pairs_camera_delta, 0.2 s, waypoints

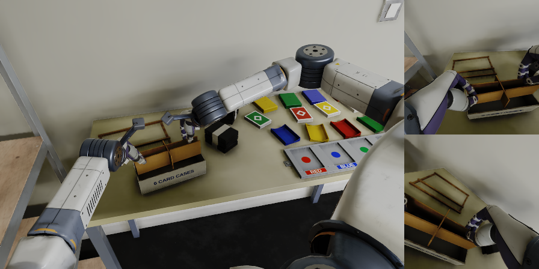R -45 13 858, -7 73 68, -34 -65 68, 0, tips 15 41 124, 23 53 125, 7 53 125, -10 43 56, -22 42 51. L -180 75 794, 43 49 76, 57 50 -65, 0, tips 17 -41 124, 19 -53 125, 6 -45 63, -10 -43 56, -22 -42 51. Base. Camera 671, -3 -78 -63

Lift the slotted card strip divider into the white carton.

R: position x=+0 y=+2 z=+2 thumb thumb_x=+2 thumb_y=+18 thumb_z=-8 index index_x=-2 index_y=-9 index_z=-3 middle middle_x=-1 middle_y=-11 middle_z=-6 ring ring_x=+0 ring_y=+0 ring_z=+0 little little_x=+0 little_y=+0 little_z=+0 | L: position x=-1 y=+2 z=+2 thumb thumb_x=+4 thumb_y=-18 thumb_z=-7 index index_x=+1 index_y=+19 index_z=-9 middle middle_x=+0 middle_y=+0 middle_z=+0 ring ring_x=+0 ring_y=+0 ring_z=+0 little little_x=+0 little_y=+0 little_z=+0 | base forward=+0 left=+0 turn_left=+0.0
